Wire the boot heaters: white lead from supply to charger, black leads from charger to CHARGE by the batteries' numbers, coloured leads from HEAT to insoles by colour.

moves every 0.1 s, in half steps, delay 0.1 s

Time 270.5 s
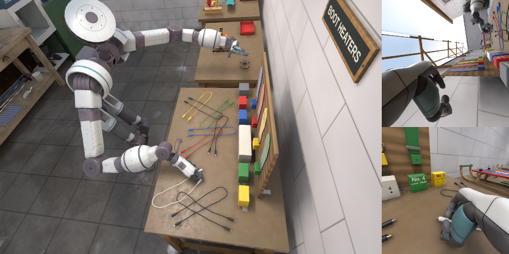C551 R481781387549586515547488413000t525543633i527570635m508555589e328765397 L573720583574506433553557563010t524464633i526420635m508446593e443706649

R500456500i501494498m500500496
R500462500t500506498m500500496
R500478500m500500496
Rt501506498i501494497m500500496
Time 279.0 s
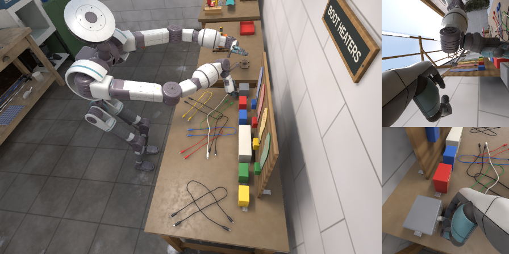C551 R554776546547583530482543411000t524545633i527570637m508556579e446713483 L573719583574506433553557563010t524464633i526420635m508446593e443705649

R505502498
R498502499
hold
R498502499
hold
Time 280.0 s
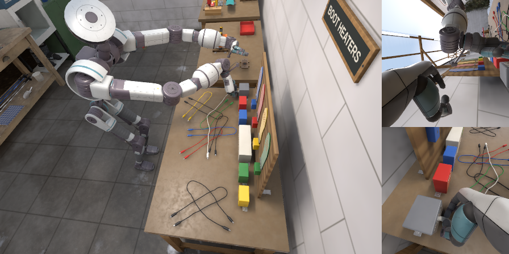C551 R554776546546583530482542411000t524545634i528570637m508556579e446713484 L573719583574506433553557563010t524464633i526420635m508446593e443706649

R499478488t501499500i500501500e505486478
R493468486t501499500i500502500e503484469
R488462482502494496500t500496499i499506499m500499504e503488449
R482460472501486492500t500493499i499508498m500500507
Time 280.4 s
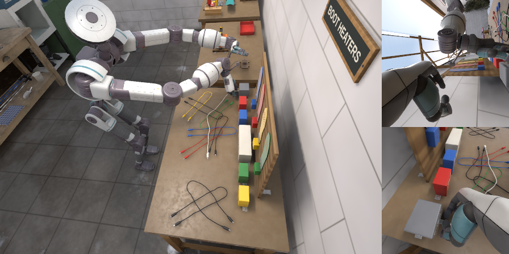C551 R553772544547583530482542411000t524543634i527571637m508556579e447711480 L574720583574507433553557563010t524464633i526420635m508446593e443706649

R468464449499474487500t500493500i499508499m500500507
R458464427500462480500t500496500m500500508
R455472419497448472500t500499500m500500506e457502321
R458480422493440466500m500499506e446496327
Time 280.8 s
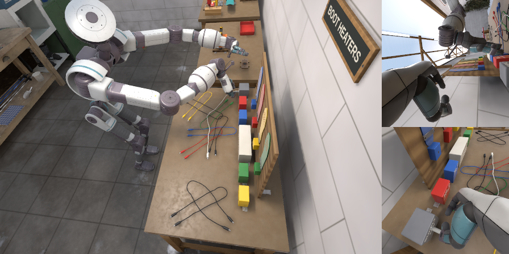C551 R548764535549579538501543410011t524536633i526580636m508555587e445711457 L574720583574506433553557563010t524464633i526420635m508446593e443706649

R463484431488434464500i500500499e437494341
R466490434484434462500e433494356
R469492438480434462500e429488370
R469492436476434461500e428484382
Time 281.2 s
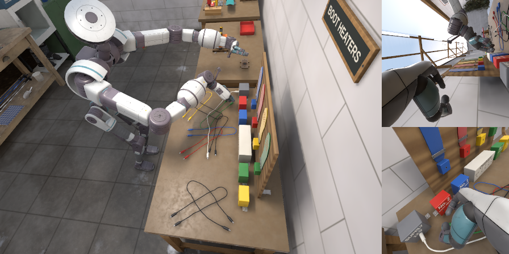C551 R540760521548571552548528417010t524536633i526580635m508554593e433710424 L573720583574506433553557563010t524464633i526420635m508446593e443706649

R470492439473436462500e429480394
R472496439471438463500e430478405
R475496443467438466500e437472420
R475496443465438467500e441466430
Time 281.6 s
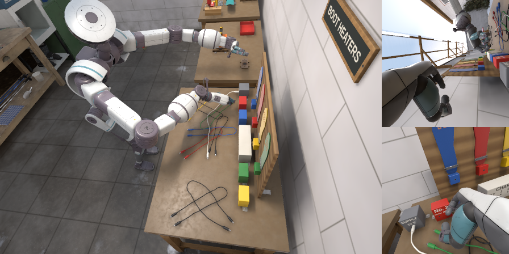C551 R534758509542570558583497444010t524536633i526580635m508554593e420706403 L573720582573506433553557563010t524464633i526420635m508446593e443706649

R476494446463440466500e448460440
R478494446460440467500
R480498447457440468500
R481496450457440470500
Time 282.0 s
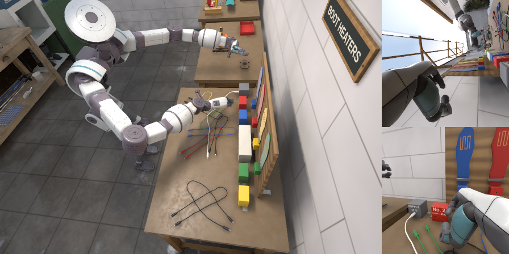C551 R529757498535577553593466488010t524536633i526580635m508554593e409698391 L573719583574506433553557563010t524464633i526420635m508446593e443706649

R480498452454440471500
R483496451454440471500
R482498452453440473500
R482498452453440477500
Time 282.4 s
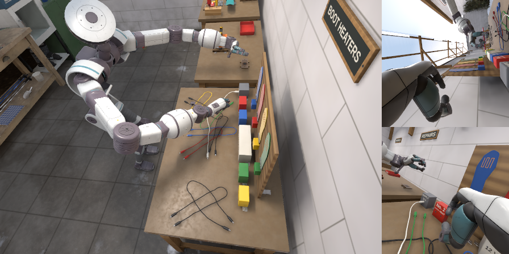C551 R525757488534585541578451538010t524536633i526580635m508554593e406685386 L573719583574506433553557563010t524464633i526420635m508446593e443706649

R481496454453440479500e512416512
R481498454452440481500
R481500454451438482500
R483498455450438484500
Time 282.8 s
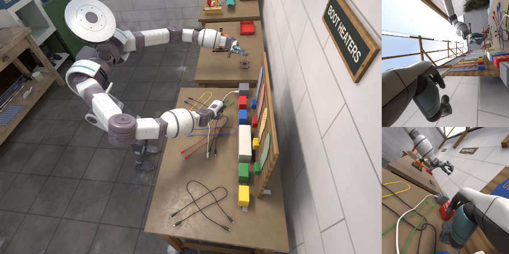C551 R520757478535590526545459579010t524536633i526580635m508554593e407670387 L573720583574506433553557563010t524464633i526420635m508446593e443706649

R483500455450438489500
R482500457449436491500e525456528
R482500457450436495500e523478523
R481502454448436499500e523492521
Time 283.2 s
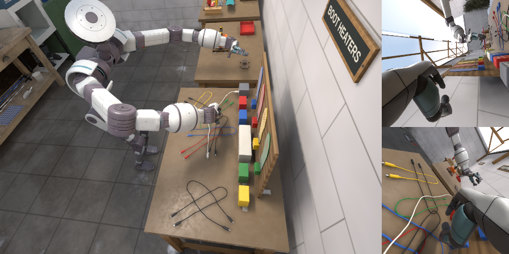C551 R516757469538592510502488599010t524536633i526580635m508554593e410659391 L573719583574506433553557563010t524464633i526420635m508446593e443706649

R483500455449436501500e529492528 Le503492499
R482504457449436506500e535490533
R482504457449436510500e540488542
R480506456448438514500e544492544
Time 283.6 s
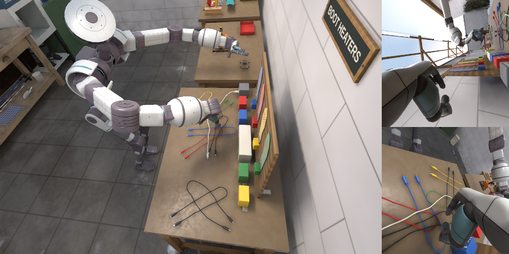C551 R512758460538592495459521589010t524536633i526580635m508554593e414658396 L574719582574506433553557563010t524464633i526420635m508446593e443705649

R481504454450438519500e545486551
R480504452450440524500e545500551 Le501496498
R479506449450442528500e544506553
R476512446450446533500e543518550
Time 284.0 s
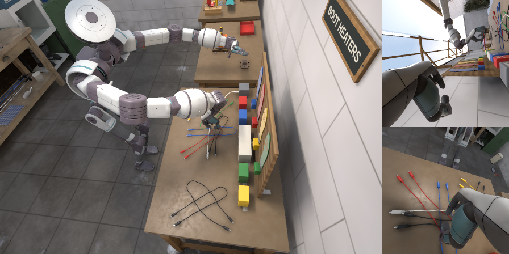C551 R507759450533592479424539551010t524536633i526580635m508554593e422657404 L573719583574506433553557563010t524464633i526420635m508446593e443705649

R473516438450450539500e545520555
R469522432452456540500
R470524425463472534500
R466540424475490526500
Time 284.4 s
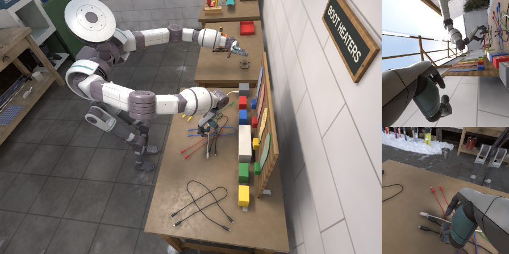C551 R501762436522589460404528508010t524536633i526580635m508554593e429660413 L574719583574506433553557563010t524464633i526420635m508446593e443704649

R477540439485502515500
R489532465492504508500
R497516488497504503500
hold
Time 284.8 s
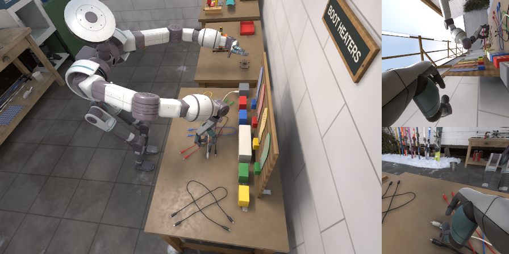C551 R495770424513586450401516502010t524536633i526580635m508554593e431666414 L573719582574506433553557563010t524464633i526420635m508446593e443704649

hold
hold
R501504494
R501510487500498500500
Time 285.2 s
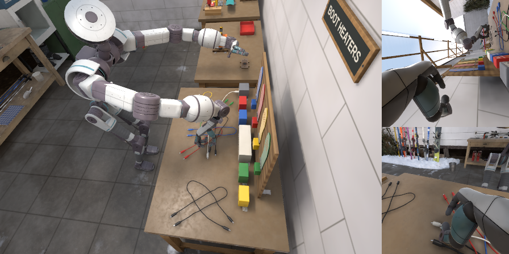C551 R495770424512586450401516503010t524536633i526580635m508554593e431666414 L573719583574506433553557563010t524464633i526420635m508446593e443704649

R500516480501494498500
R502520477501492498500e488514482
R501522474499492497500e489524480
R502528477e491528485
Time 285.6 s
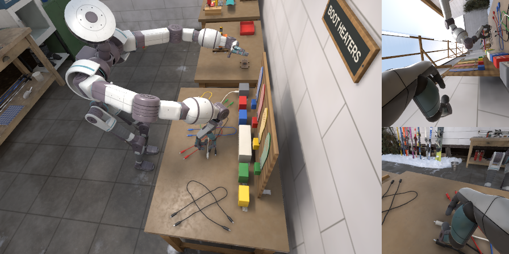C551 R495773420514586450401516500010t524536633i526580635m508554593e430668412 L574720583574506433553557563010t524464633i526420635m508446593e443704649

R504528480501496498500
R502534486500498500500
R501530492
R500526496
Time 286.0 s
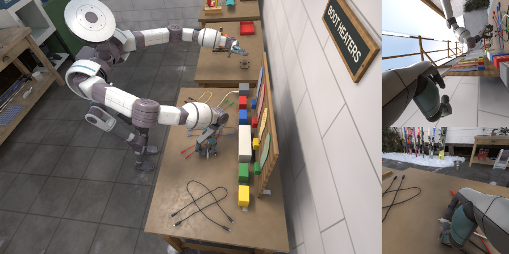C551 R496779416516585451401517497010t524536633i526580635m508554593e429673411 L573720583574506433553557563010t524464633i526420635m508446593e443704649

R499520497
R499514497
hold
hold
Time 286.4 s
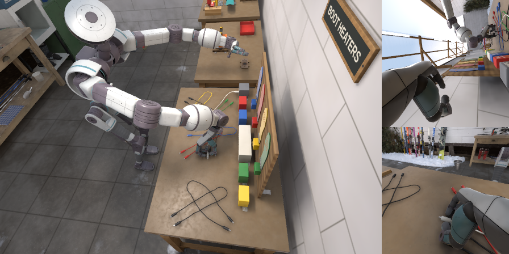C551 R496783415516585450401517497010t524536633i526580634m508554593e430676411 L573719583574506433553557563010t524464633i526420635m508446593e443704649

Ri499501502
hold
Rt500501500i499500502
Rt500504500i500497501
Ri500496501
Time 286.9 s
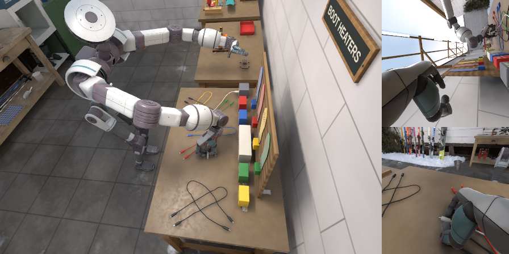C551 R496783415516585450401517497009t524537633i526579635m508554593e430676411 L573719583574506433553557563010t524464633i526420635m508446593e443704649

Rt500504500
Rt500503500i500496500
Ri500496500
Rt500503500i500496501
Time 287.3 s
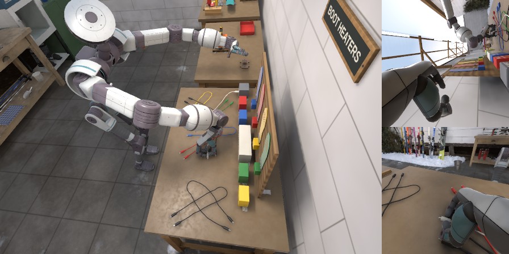C551 R496783415516585450401517497003t524541633i527575635m509554593e430676411 L573719583574506433553557563010t524464633i526420635m508446593e443704649

Rt500503500i500496501
Rt500504500i500496501
Rt500499500i500495500
Rt501503498i501497498m500500499
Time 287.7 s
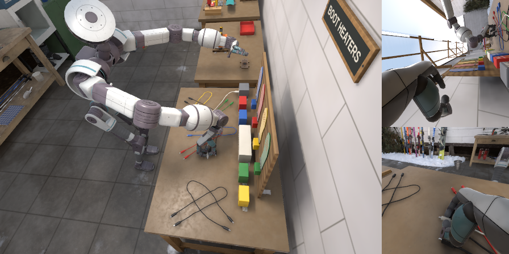C551 R496783415516585450401517497000t524544634i527572635m509554593e430676411 L573719583574506433553557563010t524464633i526420635m508446593e443704649

Rt501508496i501493496m500500496
R503502499t502513493i502491494
R503494499t502511495m500500496
R502482501t502512495i502489495m500500496
